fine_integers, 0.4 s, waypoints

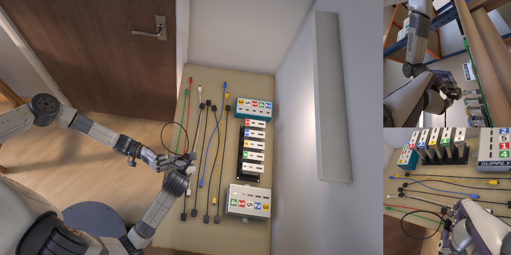R 513 -299 883, 42 70 -57, 30 -70 -64, 21, tips 18 22 106, 17 73 107, 6 43 73, -10 40 64, -22 40 56. L 497 -293 885, 65 -75 -13, 66 64 -38, 0, tips 15 -39 124, 16 -56 126, 7 -45 63, -10 -43 56, -22 -41 51. Base. Camera 207 -480 2000, 37 17 -91, 50 -86 4
51282,-29851,88335,-22573,-1449,-6702,2139,1761,2181,10594,1654,7290,10739,615,4350,7257,-1036,4001,6394,-2202,4033,5641,49747,-29299,88544,4030,17403,-9192,0,1529,-3855,12393,1598,-5584,12589,656,-4525,6292,-1003,-4339,5580,-2173,-4138,5119,0,0,0

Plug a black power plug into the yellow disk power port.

50959,-30179,88597,-22595,-1488,-6761,2352,1463,1958,10669,1625,7290,10730,614,4330,7419,-1037,3997,6559,-2102,3933,5941,49829,-29328,88546,4027,17425,-9192,0,1931,-6678,11062,2236,-2573,11028,655,-4519,6271,-1016,-4369,5553,-2133,-4137,5122,-4,1,0
